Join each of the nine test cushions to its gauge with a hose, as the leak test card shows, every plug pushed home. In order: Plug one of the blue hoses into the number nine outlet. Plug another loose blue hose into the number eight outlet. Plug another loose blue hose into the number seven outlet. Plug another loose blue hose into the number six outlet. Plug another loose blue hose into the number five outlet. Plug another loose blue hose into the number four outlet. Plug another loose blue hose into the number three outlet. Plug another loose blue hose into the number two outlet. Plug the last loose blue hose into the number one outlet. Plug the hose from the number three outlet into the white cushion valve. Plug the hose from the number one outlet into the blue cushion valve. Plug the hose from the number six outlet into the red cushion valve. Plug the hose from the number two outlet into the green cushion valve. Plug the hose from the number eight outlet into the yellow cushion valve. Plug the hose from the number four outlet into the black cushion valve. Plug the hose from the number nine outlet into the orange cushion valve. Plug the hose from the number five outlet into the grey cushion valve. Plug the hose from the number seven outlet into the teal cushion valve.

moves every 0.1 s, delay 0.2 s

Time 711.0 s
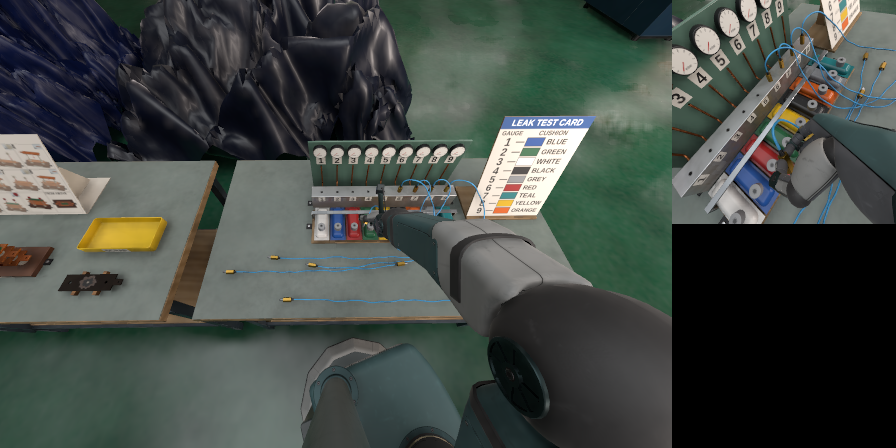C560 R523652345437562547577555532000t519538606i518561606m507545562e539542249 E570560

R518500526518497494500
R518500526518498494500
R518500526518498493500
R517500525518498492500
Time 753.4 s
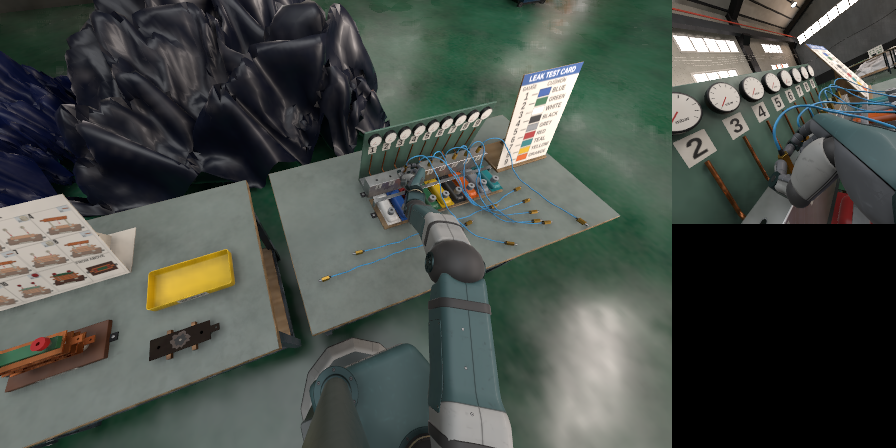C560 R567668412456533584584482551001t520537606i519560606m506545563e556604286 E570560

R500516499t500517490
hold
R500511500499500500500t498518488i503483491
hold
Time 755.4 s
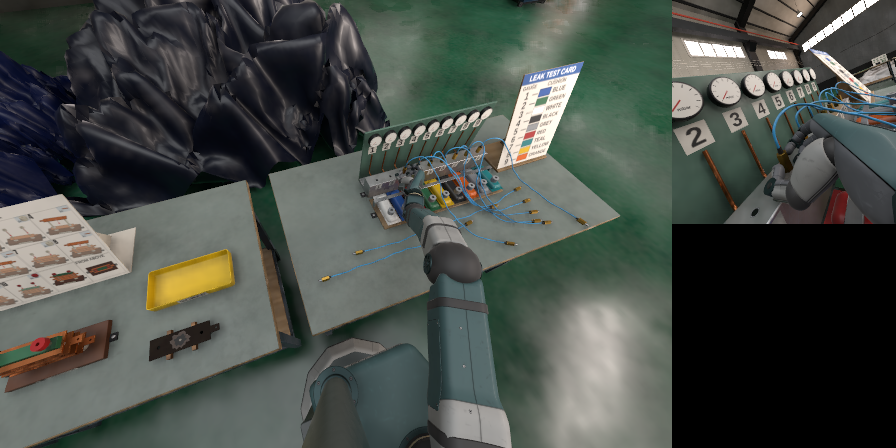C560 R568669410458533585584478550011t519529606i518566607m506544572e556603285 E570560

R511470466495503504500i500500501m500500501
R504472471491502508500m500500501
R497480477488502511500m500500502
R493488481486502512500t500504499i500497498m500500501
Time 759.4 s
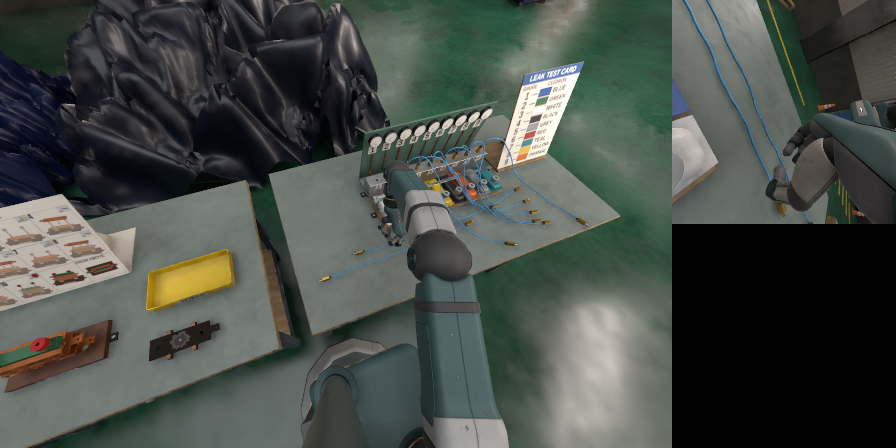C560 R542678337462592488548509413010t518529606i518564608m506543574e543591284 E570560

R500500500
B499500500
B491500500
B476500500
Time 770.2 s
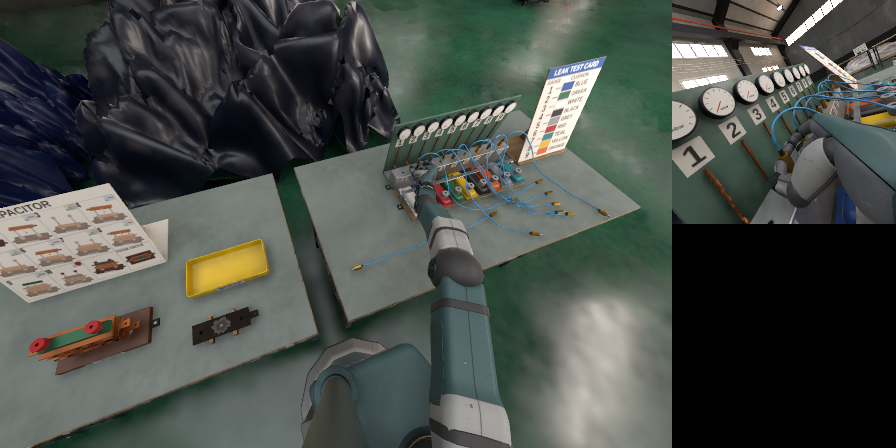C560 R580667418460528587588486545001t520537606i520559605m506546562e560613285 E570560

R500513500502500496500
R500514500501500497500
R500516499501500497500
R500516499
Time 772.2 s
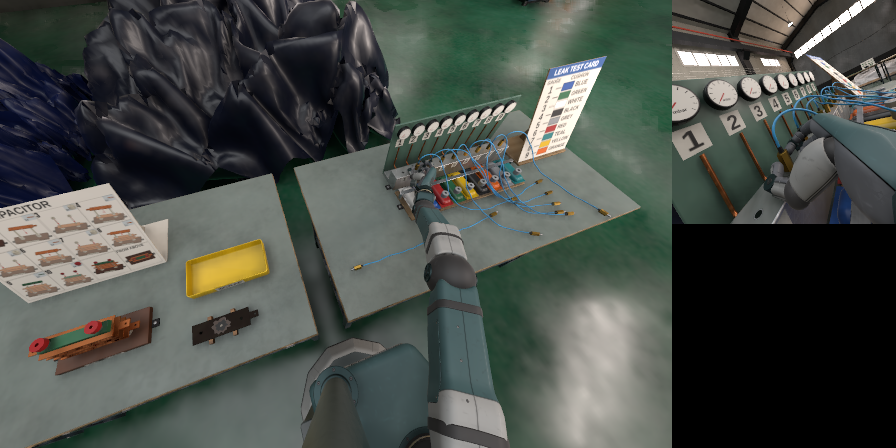C560 R581670418462527588587478544009t521530607i518564607m506544566e560619285 E570560

Rt497498499m500500503
Rt497498499
R500497500
R501493498t497498500
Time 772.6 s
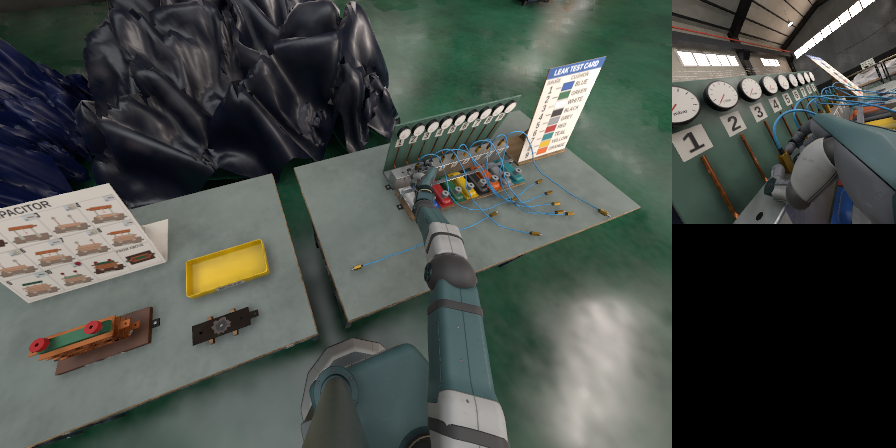C560 R581669418462527588587478544010t520529606i517566607m506543572e560618285 E570560

R506489487500501500500
R511485474500502500500t500500501m500500501
R511478465497503502500m500500502
R509472463495503505500
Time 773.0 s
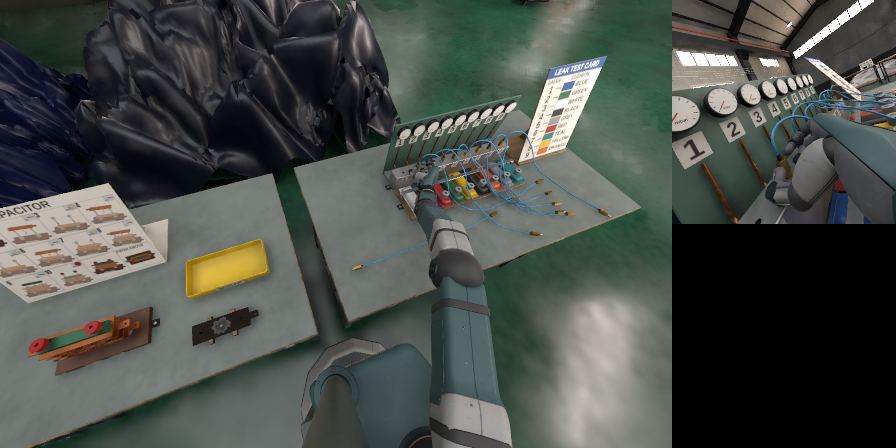C560 R583666413463528589588478543012t517528606i517566607m506543572e562607284 E570560

R503474467491502508500i500500501
R496482472488502511500m500500501
R492489477486502513500t500504498i500497499m499500500
R491492479485502513500t500501500i500499500m500500501
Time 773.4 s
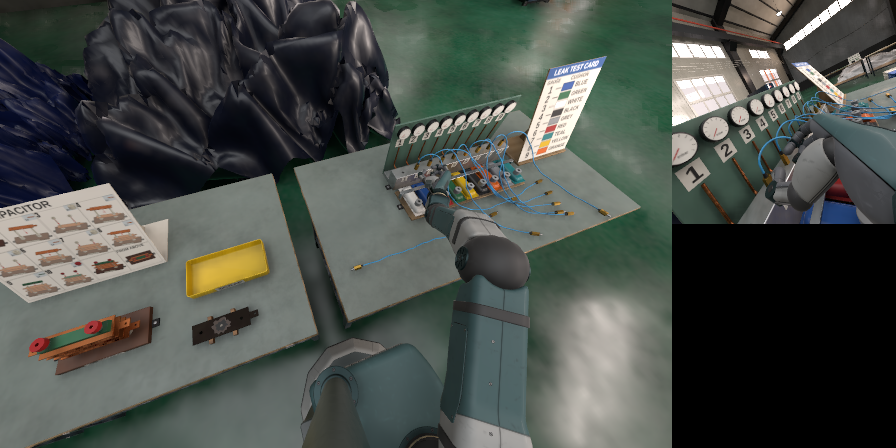C560 R585656399463533587591492541012t517528607i517566608m506543574e562583279 E570560

R490494480485503513500t500504499i500496499m500500499
R490495480485503513500t500499501i500500501m500500501
R491496480485504512500
R491497480485504512500i500501500
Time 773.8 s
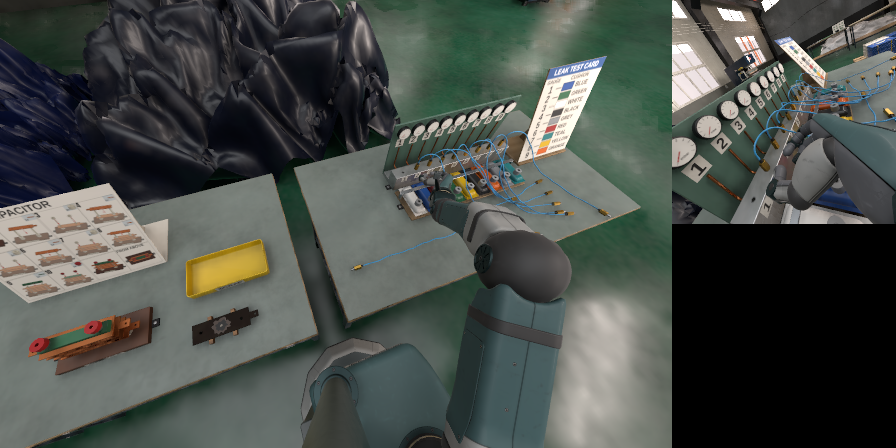C560 R581654390459543580591518537007t517531606i518563607m506543574e560570273 E570560

R491498480485504512500
R491498480485505511500
R492499480485505511500
R492499480484506510500
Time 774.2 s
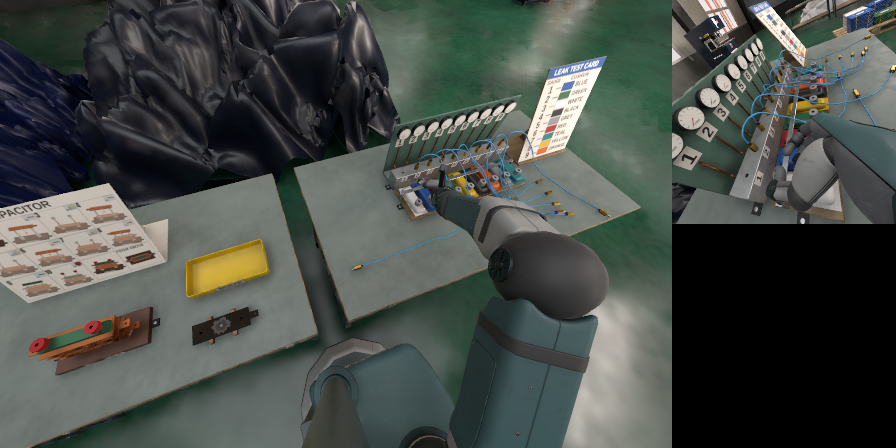C560 R577654381456552573588540525010t517529607i518564608m506543575e558561268 E570560

R491501480484506510500
R491501481484506509500
R491502481484507509500
R491501481484507509500
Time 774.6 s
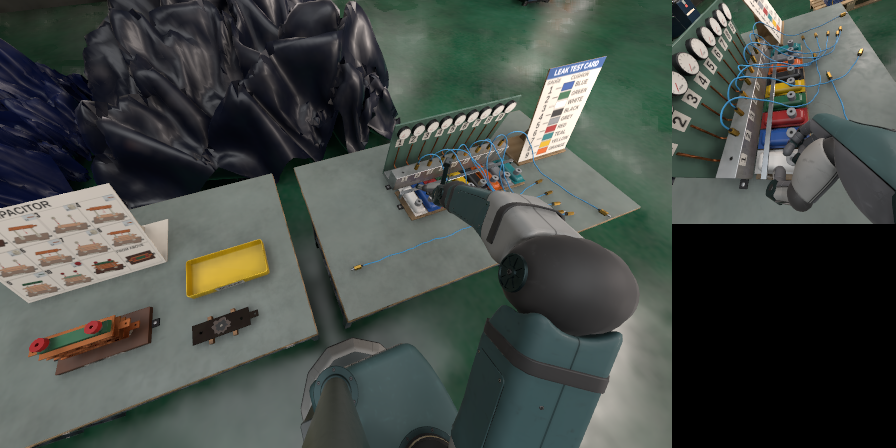C560 R574654373454560565583556506010t517529607i518564608m506543575e557557264 E570560

R491502481484507508500
R491502481484507507500
R491502480484508507500
R491502480483508506500
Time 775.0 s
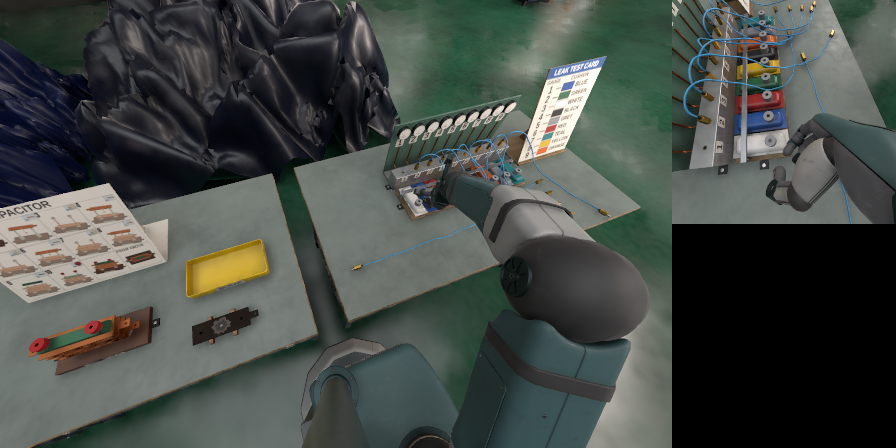C560 R570656364453569556575564484010t517529607i518564608m506543575e555555263 E570560

R491503481483508506500
R491504481483508505500
R491505481483508504500
R491506481483508504500
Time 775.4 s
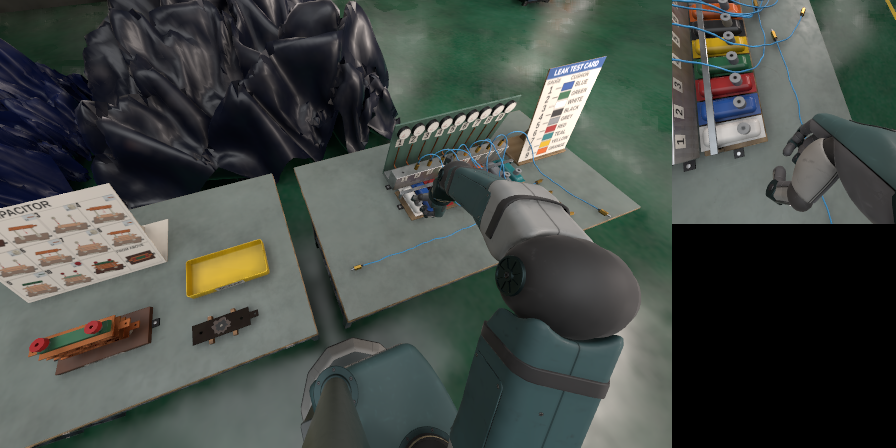C560 R566657355453576544566564460010t517529607i518564608m506543575e554556264 E570560

R491508481483508503500
R491510481482508502500
R491512481482507502500
R491513481482507501500
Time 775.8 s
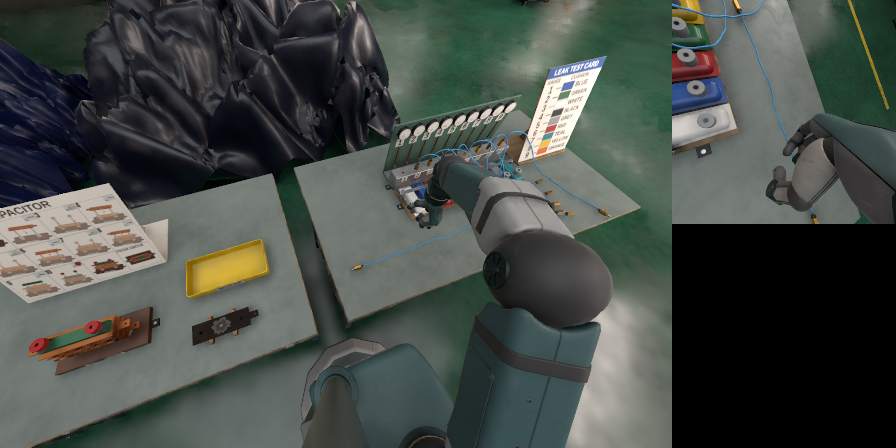C560 R563660347454584530557554438010t517529607i518564608m506543575e554560268 E570560

R491515481482507500500
R491517481482507500500
R491520481482507499500
R491522481482507498500
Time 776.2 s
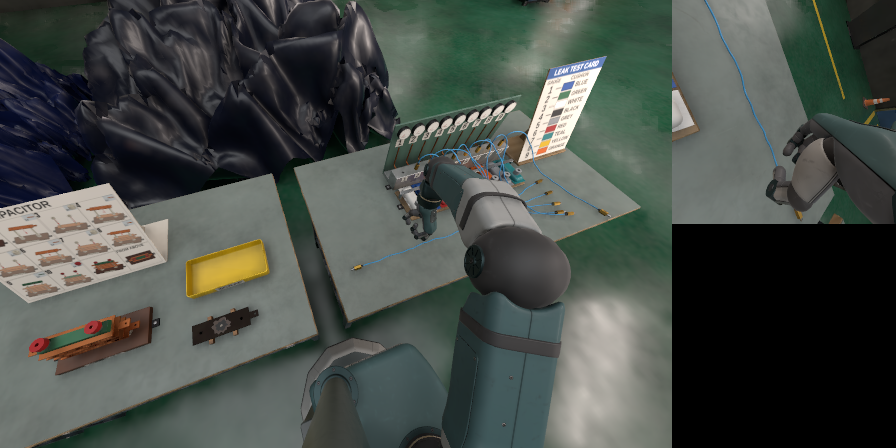C560 R559667338456589513549536421010t517529607i518564608m506543575e553568274 E570560

R491524480482507497500
R492524481483506497500
R495516488490503498500
R498506496496501500500
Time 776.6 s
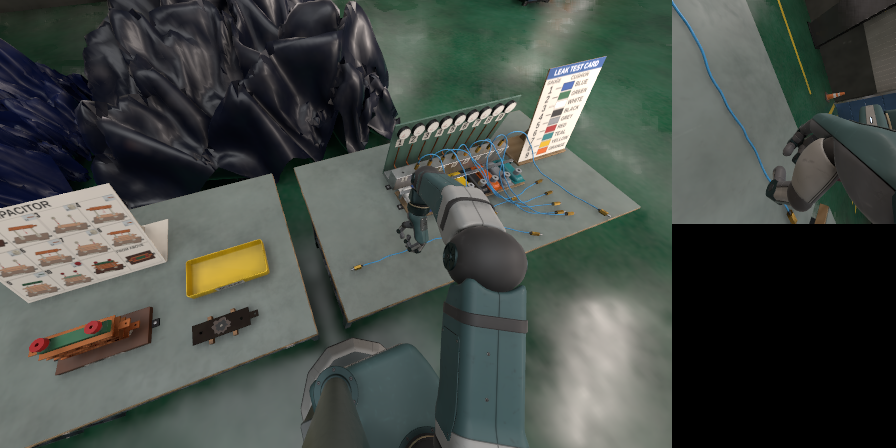C560 R555676329459591494542513410010t517529607i518564608m506543575e552579280 E570560

R500500499
hold
B499500500
B492500500
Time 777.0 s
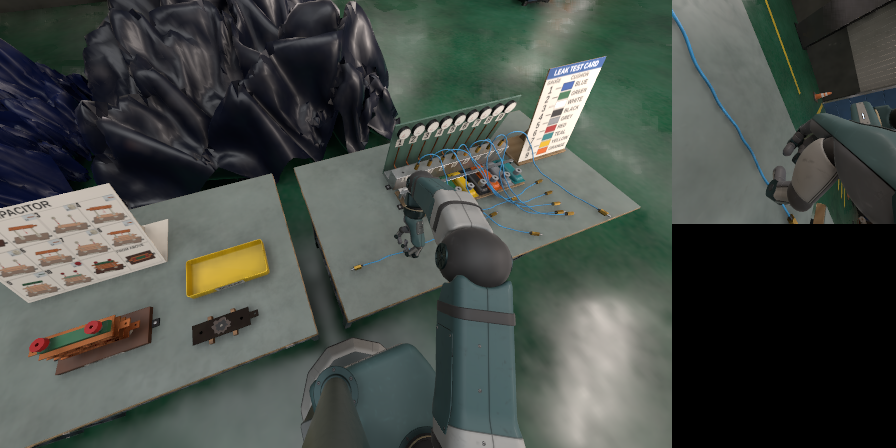C560 R555678328460591491541509409010t517529607i518564608m506543575e552581281 E570560

B479500500
B463500501
B450500501
B442500500
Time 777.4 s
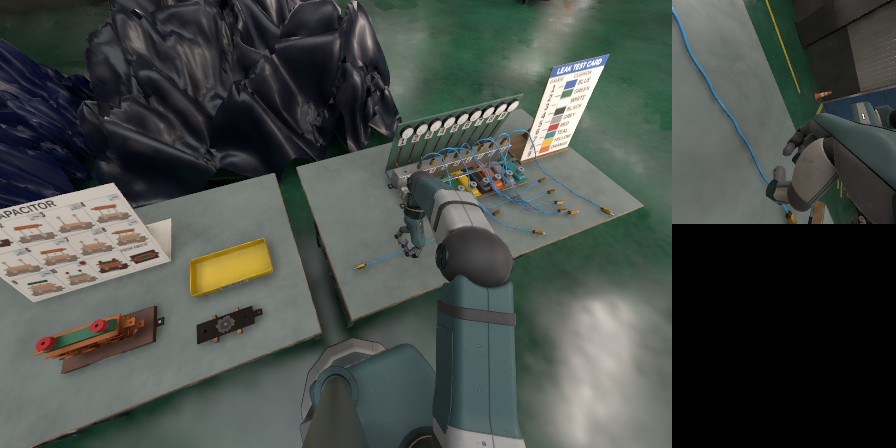C560 R555678328459591491541510409010t517529607i518564608m506543575e551581280 E570560

B439500500
R500500500500500500500 B441500500
B447500501
B457500500
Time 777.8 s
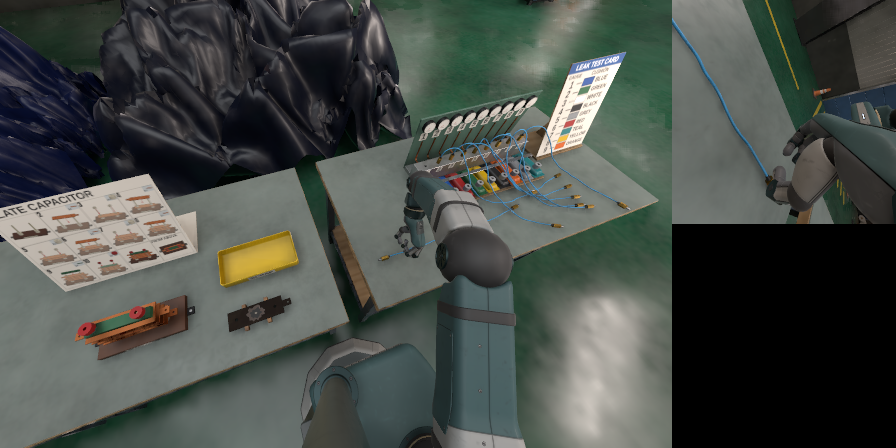C560 R555678328460591491541510409010t517529607i518564608m506543575e552581281 E570560

R501500500 B471500500
B486500500
hold
hold
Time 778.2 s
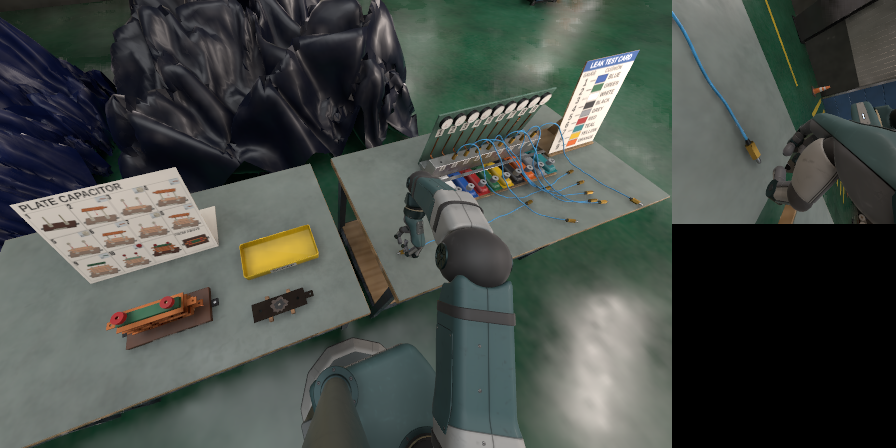C560 R555678328460591491541509409010t517529607i518564608m506543575e552581281 E570560

hold
hold
hold
hold
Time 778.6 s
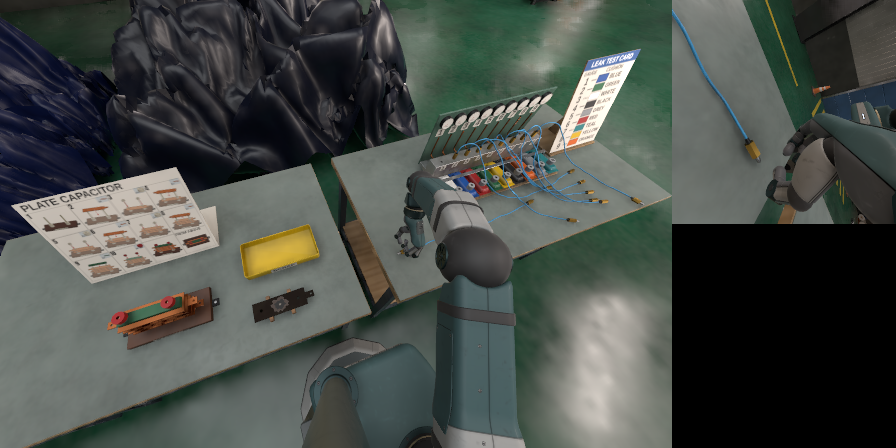C560 R555678328460591491541509409010t517529607i518564608m506543575e552581281 E570560

R508512502500502500500
R515524503500503500500
R516529504500503500500
R512525503500502500500
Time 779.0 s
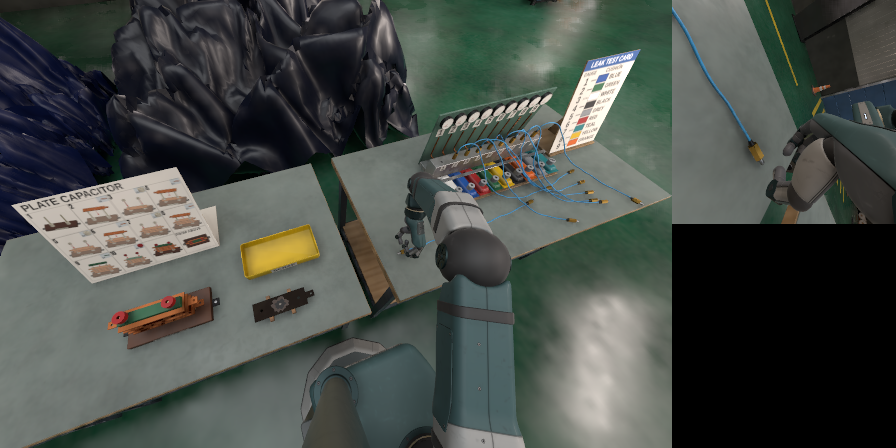C560 R558683329459591492539509408010t517529607i518564608m506543575e554586282 E570560

R506519501
R502515500
R500513500
R499514500t500505499i500496501
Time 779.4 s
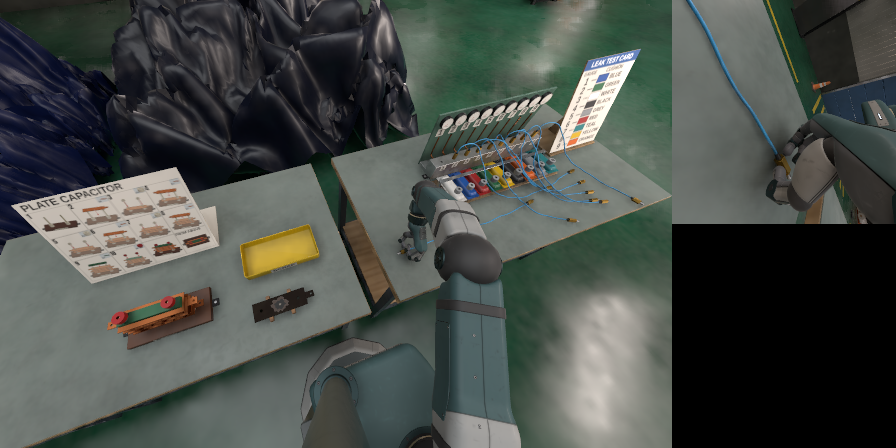C560 R561691330459591492537509408010t517529607i518564607m506543575e556593284 E570560

R500514501501500500500t500505500i500498503
hold
Ri500499504
Ri499504503
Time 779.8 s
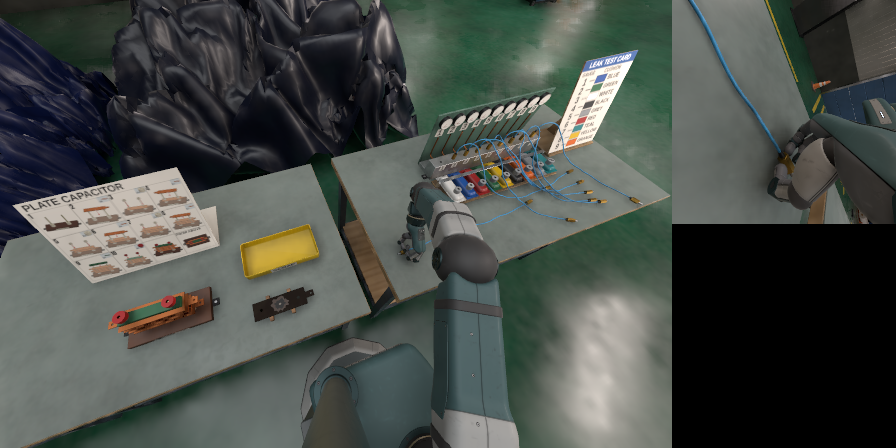C560 R560692330460591493537509407005t517533606i518563604m506543575e555594285 E570560

Rt501504497i500497501m500500498
Rt502511494i502490498m500500497
Rt503516491i503484496m500500497
Rm500500497
